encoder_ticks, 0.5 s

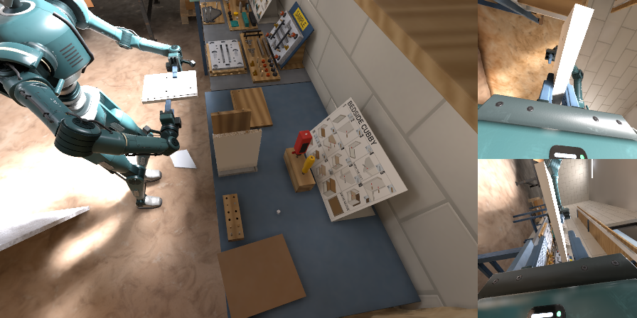R joints 89 52 -137 90 -151 -65 125, 423 -149 1029, 0 100 -2, -1 2 100, 42. L joints 26 34 -39 88 132 -60 -1, 446 43 1026, 0 -100 1, -1 1 100, 16. Torso joints 497. Base. Camera 605 -873 1712, 9 53 -85, 99 -15 1
3065,2639,485,3068,331,1310,3473,42,2343,2430,1604,3048,3551,1367,2035,16,497,0,0,2048

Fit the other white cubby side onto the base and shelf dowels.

3066,2639,485,3069,331,1311,3473,42,2340,2429,1607,3046,3556,1365,2032,0,497,0,-60,2049
